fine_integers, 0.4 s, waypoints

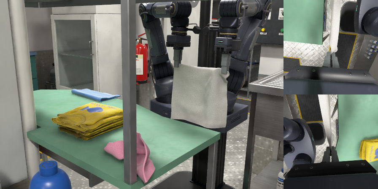R 334 92 1077, 5 -1 -100, 100 1 5, 4. L 331 307 1076, 5 0 -100, -100 -1 -5, 4. Base. Camera 1337 794 1267, -72 -65 -26, -67 74 0
33362,9186,107669,21855,22026,452,442,33131,30674,107586,-22049,21868,-535,380,0,0,0

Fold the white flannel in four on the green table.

32782,8354,110344,21972,21889,447,0,32553,30303,110264,-22151,21872,-476,0,7,75,0
